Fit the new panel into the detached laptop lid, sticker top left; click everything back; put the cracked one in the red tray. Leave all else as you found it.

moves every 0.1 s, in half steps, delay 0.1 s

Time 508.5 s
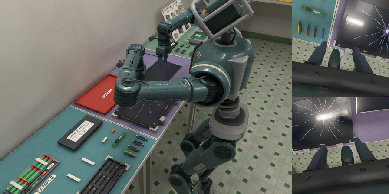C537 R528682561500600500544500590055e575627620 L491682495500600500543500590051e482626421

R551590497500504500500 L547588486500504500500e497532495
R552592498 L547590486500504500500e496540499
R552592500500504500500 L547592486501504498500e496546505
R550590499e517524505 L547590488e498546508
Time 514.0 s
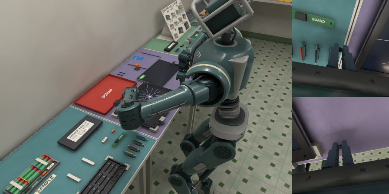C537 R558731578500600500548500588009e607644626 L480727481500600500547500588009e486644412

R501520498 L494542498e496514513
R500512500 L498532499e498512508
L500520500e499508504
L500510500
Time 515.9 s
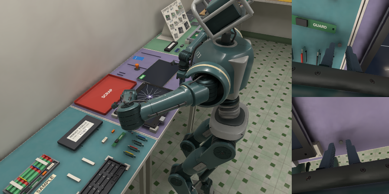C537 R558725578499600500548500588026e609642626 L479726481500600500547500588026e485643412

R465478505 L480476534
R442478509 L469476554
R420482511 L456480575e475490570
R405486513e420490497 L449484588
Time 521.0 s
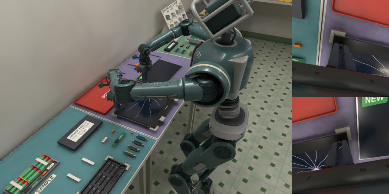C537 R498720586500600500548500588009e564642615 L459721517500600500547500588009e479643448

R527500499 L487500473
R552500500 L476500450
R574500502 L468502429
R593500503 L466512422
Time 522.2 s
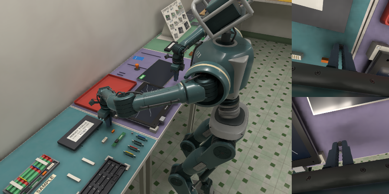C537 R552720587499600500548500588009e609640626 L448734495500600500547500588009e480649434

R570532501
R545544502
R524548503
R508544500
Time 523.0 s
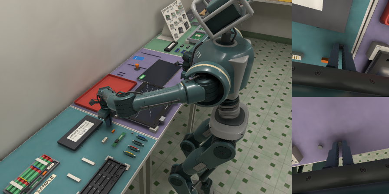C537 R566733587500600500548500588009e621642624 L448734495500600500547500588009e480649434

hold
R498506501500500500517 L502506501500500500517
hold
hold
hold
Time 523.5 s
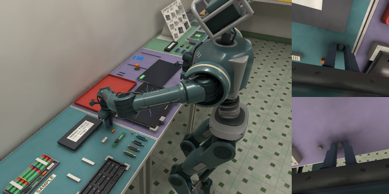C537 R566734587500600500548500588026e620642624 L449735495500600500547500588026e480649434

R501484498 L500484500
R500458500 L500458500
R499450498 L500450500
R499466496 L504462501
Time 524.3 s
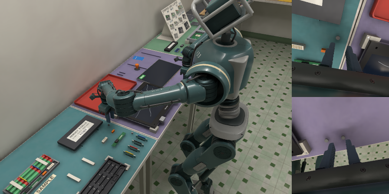C537 R563723583500600500548500588027e617640625 L453723498502600503547497588026e480644430

R450484420e379508510 L587490545517500490500e501498490
R449488405e363514502 L596496549518500488500
R455492398 L598496552520500489500
R464494397498500501500 L598496552520500489500
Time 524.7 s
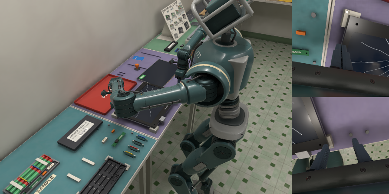C537 R553720565500600501548499588054e589643624 L472721508508598516546482587000e480645429

R475494404 L598496552520500489500
R482492414 L598496552520500489500
R489494435 L598494552520500489500e500518515
R493496459 L598494552520502489500e500520523
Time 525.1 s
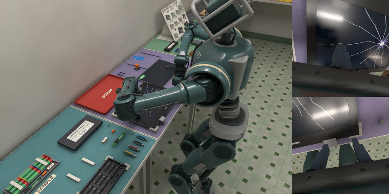C537 R549718548500600500548500588054e571648618 L490721518515595528545468584000e481649430

R496500478 L592494548519502491500e500522521
L581494543517500490500e502522523
L561496534513500491500
L542498522508500494500
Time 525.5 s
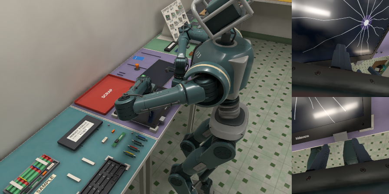C537 R548718542500600500548500588054e564649614 L511719529522588541542453578000e481654436

L522498512505500497500
L509500505
hold
hold
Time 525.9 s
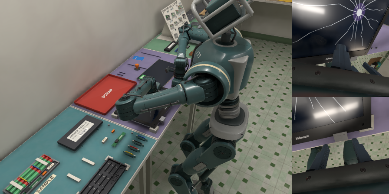C537 R548718542500600500548500588054e564649615 L516719531524587544541450576000e481655437

hold
L499510498
L498520499
R500512500 L500532500
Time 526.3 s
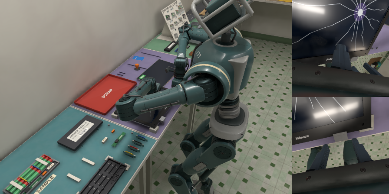C537 R548718542500600500548500588054e564649615 L515721531524587544541450576000e481656437

R501524502 L500538500
R503536503 L500536500
R501540502 L500528500
R501534502 L500522500
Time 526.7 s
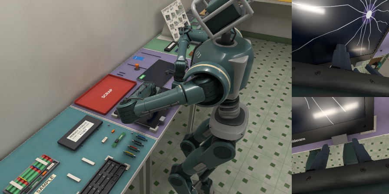C537 R548724543500600500548500588054e565653614 L515727531524586545541449576000e482659437

R499522502 L500526500
R499510502 L500528500
hold
hold
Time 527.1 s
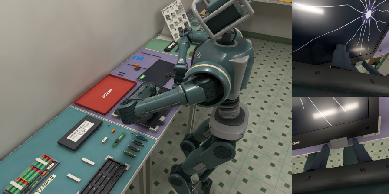C537 R548727543500600500548500588054e566655614 L515727531524586545541449576000e482660437

R498500501500500500460
R498500501500500500460
R498500501500500500460
R498500501500500500460
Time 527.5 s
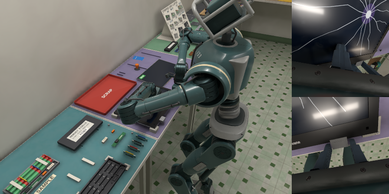C537 R548727543500600500548500588036e566655614 L515727531524586545541449576000e482660437

R499500502500500500464
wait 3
R499496502
R499490502
R499484502
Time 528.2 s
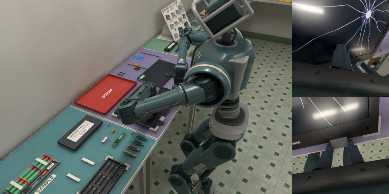C537 R548727543500600500548500588035e566655614 L515727531524586545541449576000e482660437

R498478501
R498476501e495480503
R498472501
R498472501
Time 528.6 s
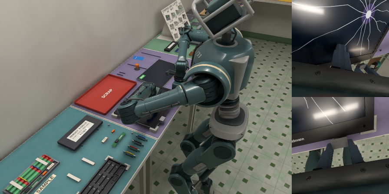C537 R548721543499600500548500588035e565651615 L515727531524586545541449576000e482660437

R498478501
R498488501
hold
hold
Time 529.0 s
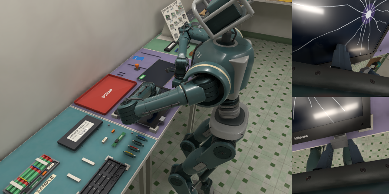C537 R548718543500600500548500588035e565649615 L515727531524586545541449576000e482660437

hold
hold
hold
R497502503
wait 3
R499502510 L500520500
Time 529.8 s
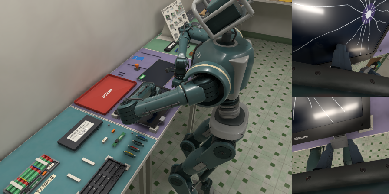C537 R548718543500600500548500588035e565649615 L515727531524586545541449576000e482660437

R502502521 L500512500
R506500539 L501496496495500503500
R509500558 L503480488493500504540e493478502
R514500578 L507468473488500507540e490466499
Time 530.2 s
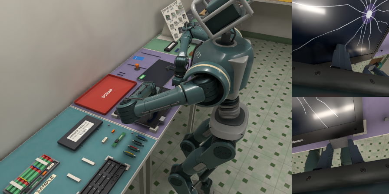C537 R549719549500600500548500588035e570648618 L516726530523587543541451577000e482659437

R518500592 L510470455482500512540
R529500599 L513482439475500514540
R539500600502500499500 L515490430469500514535
R549502594 L516494426467500516500
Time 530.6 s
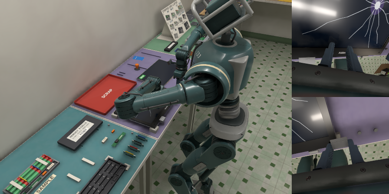C537 R555718571500600500548500588035e601641626 L518720518514595527545470584037e480651437

R556502590 L517496424466500518500
R561500585501500498500 L515496430470500517500
R561502579 L513496439475500514500e497478520
R553508571 L510496457481500509500e497484518
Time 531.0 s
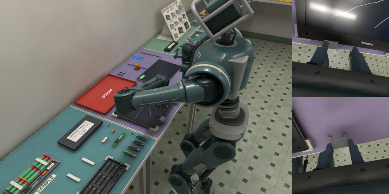C537 R565718587500600500548500588035e623639623 L521719505504600508547491588054e479648439

R544518560 L507498475486500506500
R531534546 L503500488
R520546533
R510550517
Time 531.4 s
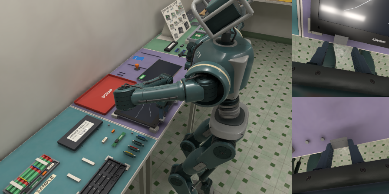C537 R573724598500600500548500588035e639637617 L523719500500600500547500588054e479646442

R502546507
R499536502
R500524500
R500514500
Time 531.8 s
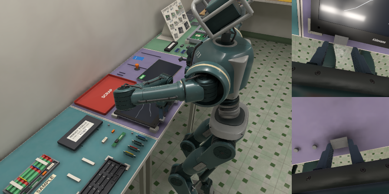C537 R574733600500600500548500588035e634638619 L522719500500600500547500588054e479646442

hold
R500506500
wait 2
R500506500501500498519
hold
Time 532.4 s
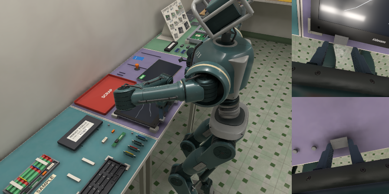C537 R573733600499600500548500588035e634638619 L523719500500600500547500588054e479646442

hold
hold
hold
hold
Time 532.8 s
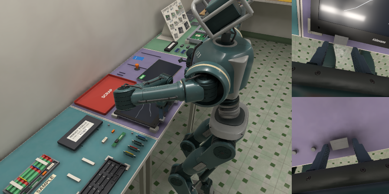C537 R574734600500600500548500588054e634638620 L523719500500600500547500588054e479646442

R500484500
R500458500
R499452498
R497466495498500501500e520500489
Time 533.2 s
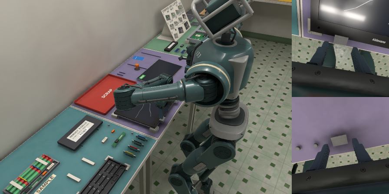C537 R574727599500600500548500588054e637637618 L523719500500600500547500588054e479646442

R489478489e508504494
R478480475495500503500
R462480456492500506460
R447486438488502507460
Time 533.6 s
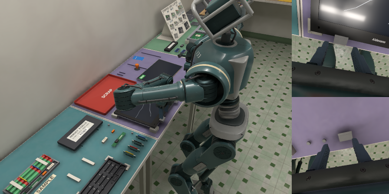C537 R569722594498600497548504588049e636638619 L523719500500600500547500588054e479646442

R438490425485500508460
R433494419485500508460
R430496416483500510500
R428498416483500510500e400506518
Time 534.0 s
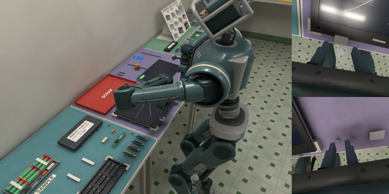C537 R555721577492599486547516586013e619640624 L522719500500600500547500588054e479646442

R426498415483500510500e395508511
R426496413483500510500e398512503
R430496414483500510500e405514497
R432494417483500510500
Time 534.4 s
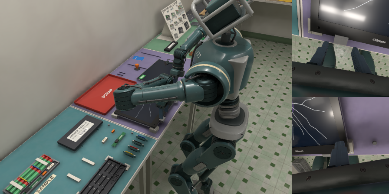C537 R540720559486595474546530584000e596642626 L522719500500600500547500588054e479646442

R432494417483500510500
R430496416483500510500
R431498419485500510500
R438502425485500510500e431524473
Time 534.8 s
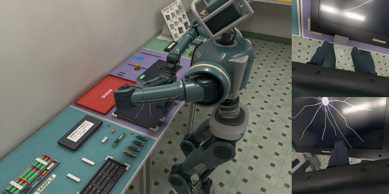C537 R526719542480591463544542579000e578647621 L522719500500600500547500588054e479646442

R451510439487500509500e445520474 L500504500
R466520459492500506500e464524480 L500510500
R479528478495500503500e480526484 L501518498
R492534492e491522489 L502528499
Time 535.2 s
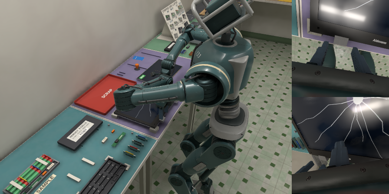C537 R518723532477587456542549576000e569652616 L522721500500600500547500588054e479647442

R499532498 L502534501
R502526501 L502534501500502500500
R501526502 L498526499
R501530502 L498516501
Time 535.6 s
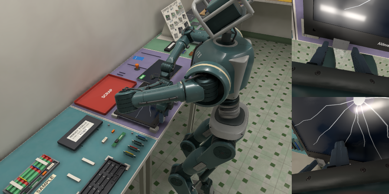C537 R517725531475586455541551576000e569654616 L523727500500600500548500588054e480651442

L498508501
hold
hold
L498500499501500498460
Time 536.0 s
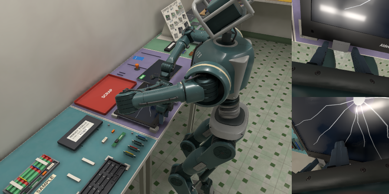C537 R517725531475586455541551575000e569654616 L523728500500600500548500588054e480652442

L498500501501500498460
L498500501500500500460
L498500501500500500460
L499500502500500500464
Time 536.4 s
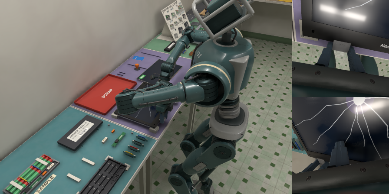C537 R517725531475586455541551575000e569654616 L523728500500600500548500588035e480652442

hold
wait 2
L499496502
L499490502
L499482502
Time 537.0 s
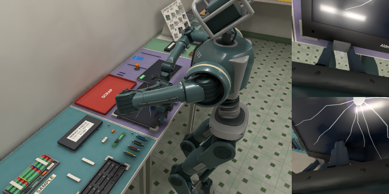C537 R517725531475586455541551575000e569654616 L523728500500600500548500588035e480652442

L499474502
L498476501
L496474499
L498474499
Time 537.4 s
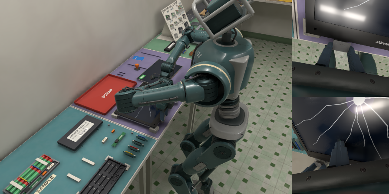C537 R517725531475586455541551575000e569654616 L523723500500600500548500588035e479649442

L498478501
L498488501
hold
L498500499
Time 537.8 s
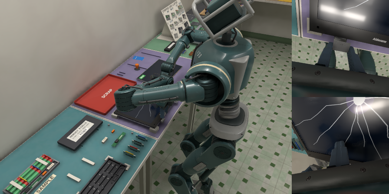C537 R517725531475586455541551575000e569654616 L523719500500600500548500588035e479647442

hold
L496500499
R502526501 L489502495
R500520500 L478502488e500490477
R500510500 L461500475e501480452
R496498499 L446500464
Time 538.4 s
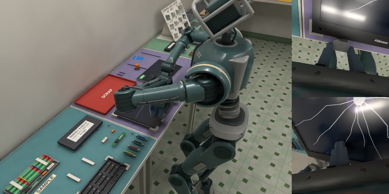C537 R517725531476586455541551576000e569654616 L521719498500600500548500588035e479646439

R488488492 L430500452
R478480488 L418500444
R469484483 L413500439
R461492477 L413502439
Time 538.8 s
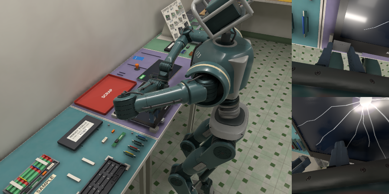C537 R515723530477587456542550576000e566653615 L507719489500600500548500588035e482642422

R457498476 L413502441
R457500476 L415502441e531486442
R461500477 L420504445e525484453
R466500480 L427510449
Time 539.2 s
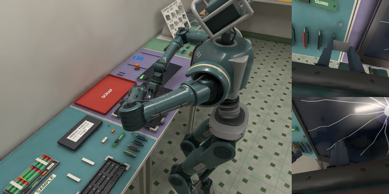C537 R505722524477587456542550576000e557653608 L486719474500600500548500588035e490638403

R477500487 L441526459
R484498491499500502500 L457540469
R493502496 L476552483
L489554493
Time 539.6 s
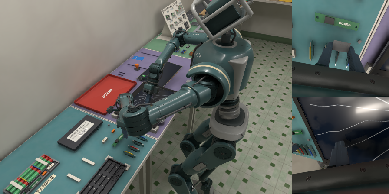C537 R501722522476587456541550576000e554654606 L475726466500600500548500588035e492640401

L498544499
L500530500
L500516500
L500508500
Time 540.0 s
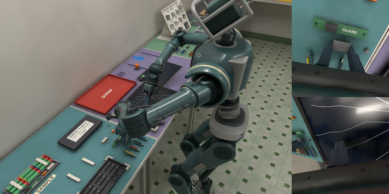C537 R501722522476587456541550576000e554654606 L474733466500600500548500588035e491643402

hold
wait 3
R501500498
hold
hold
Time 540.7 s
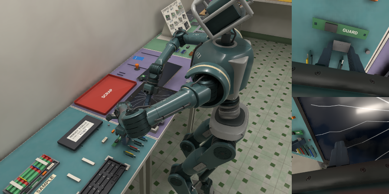C537 R501722521476587456541550576000e554654606 L474734466500600500548500588035e491643402

hold
L500506500500500500519
hold
hold
hold
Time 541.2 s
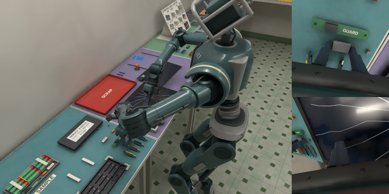C537 R501722521476587456541550576000e554654606 L474735466500600500548500588053e491643402

hold
hold
L500484500
L500460500
